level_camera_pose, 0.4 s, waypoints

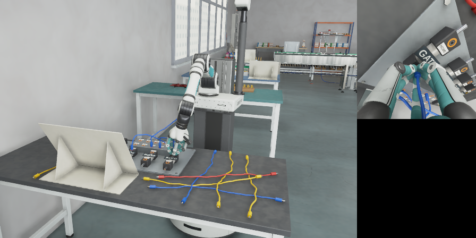R -17 614 1449, -23 97 11, -89 -26 37, 9, tips 0 -11 145, 11 -3 145, 8 11 146, -8 11 146, -11 -3 147. Base. Camera 1499, 0 29 96, 100 -1 0
R496654612477597511411474537009t500500500i500500500m500500500r500500500l500500500 B500500500

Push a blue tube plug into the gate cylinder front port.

R496655613477597511411474537018t500522484i470510475m479473473r520473474l534511471
